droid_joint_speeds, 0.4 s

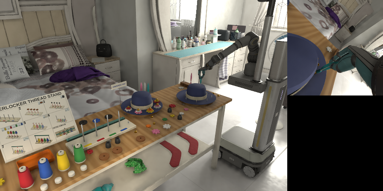R joints -106 40 -39 95 -22 45 94, 284 437 162, 6 1 -100, 100 -4 6, 0, tips 13 33 104, 20 43 105, 5 44 105. Torso joints 548. Base. Camera -788 1922 784, 72 -57 -40, -63 -78 -2

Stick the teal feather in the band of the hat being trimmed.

[0.00, 0.00, 0.00, 0.00, 0.00, 0.00, 0.00, 0.99, -0.001, -0.013, 0.007, 0.002, 0.005, 0.004, 0.001, 0.006, 0.005, 0.000, 0.000, 0.000, 0.000]
